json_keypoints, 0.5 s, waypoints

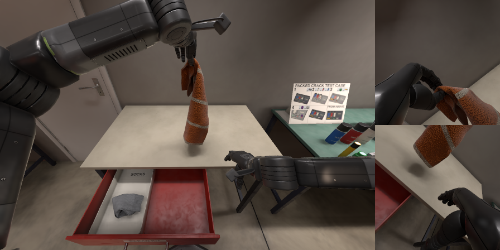R 368 -191 248, 6 1 -100, 99 13 6, 96, tips 15 -13 123, 21 106 124, 4 107 125, -12 107 121, -28 105 102. L 588 -21 608, 49 -9 -87, -85 15 -50, 2, tips 18 -44 123, 22 -63 125, 8 -60 128, -12 -54 122, -28 -56 109. Base. Camera 95 -3 712, 78 -1 -63, -2 -100 0
{"right": {"points": [361.2, -191.8, 367.5, 310.5, -198.4, 244.4, 425.2, -182.9, 250.9], "thumb": [15.1, -12.5, 122.9], "index": [20.5, 105.9, 124.0], "middle": [3.8, 106.6, 125.1], "ring": [-12.3, 107.1, 121.4], "little": [-27.9, 104.9, 101.8]}, "left": {"points": [529.4, -10.6, 712.2, 578.5, -19.6, 602.5, 597.5, -23.0, 613.6], "thumb": [18.0, -43.7, 122.8], "index": [22.0, -62.6, 124.9], "middle": [7.5, -59.5, 128.1], "ring": [-12.5, -54.0, 121.8], "little": [-28.0, -55.5, 109.1]}, "base": [0.0, 0.0, 0.000]}

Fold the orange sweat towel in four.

{"right": {"points": [361.1, -191.4, 367.6, 325.9, -196.0, 245.4, 409.6, -184.7, 250.1], "thumb": [15.3, 7.8, 124.1], "index": [21.1, 81.6, 125.2], "middle": [3.9, 87.5, 125.1], "ring": [-12.2, 87.8, 121.5], "little": [-28.0, 91.6, 108.1]}, "left": {"points": [536.6, 47.3, 661.3, 579.1, 40.0, 548.8, 596.9, 36.9, 557.5], "thumb": [21.2, -79.1, 100.6], "index": [19.8, -42.8, 116.7], "middle": [4.6, -41.8, 119.3], "ring": [-12.4, -54.7, 121.7]}, "base": [0.0, -0.1, 0.000]}
